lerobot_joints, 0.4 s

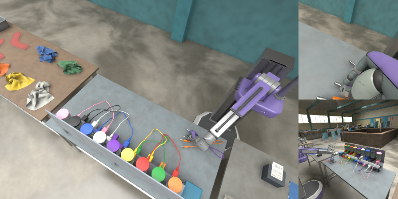R joints 18 73 197 -33 -96 165, 584 -310 24, 12 -39 -91, -99 -16 -6, 0, tips 17 41 121, 17 55 120, 6 34 80, -8 30 73, -17 31 65. Torso joints 704. Base. Camera 1222 -362 1309, -50 -26 -83, -54 84 6
{"j1.pos": 18.0, "j2.pos": 73.2, "j3.pos": 196.8, "j4.pos": -33.1, "j5.pos": -96.1, "j6.pos": 164.9, "grip.pos": 0, "thumb_x.pos": 17.4, "thumb_y.pos": 40.8, "thumb_z.pos": 121.3, "index_x.pos": 17.0, "index_y.pos": 55.1, "index_z.pos": 120.4, "middle_x.pos": 6.3, "middle_y.pos": 34.0, "middle_z.pos": 80.3, "ring_x.pos": -8.4, "ring_y.pos": 30.4, "ring_z.pos": 73.4, "little_x.pos": -17.3, "little_y.pos": 31.0, "little_z.pos": 65.5, "t1.pos": 703.5, "forward.pos": 0.0, "left.pos": 0.0, "turn_left.pos": 0.0}

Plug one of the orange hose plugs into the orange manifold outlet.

{"j1.pos": 16.6, "j2.pos": 74.2, "j3.pos": 185.1, "j4.pos": -32.7, "j5.pos": -97.7, "j6.pos": 165.5, "grip.pos": 9, "thumb_x.pos": 15.1, "thumb_y.pos": 28.3, "thumb_z.pos": 121.4, "index_x.pos": 15.0, "index_y.pos": 69.5, "index_z.pos": 122.6, "middle_x.pos": 6.3, "middle_y.pos": 35.4, "middle_z.pos": 84.3, "ring_x.pos": -8.3, "ring_y.pos": 31.4, "ring_z.pos": 76.4, "little_x.pos": -17.3, "little_y.pos": 31.0, "little_z.pos": 67.4, "t1.pos": 703.6, "forward.pos": 0.0, "left.pos": 0.2, "turn_left.pos": 0.0}
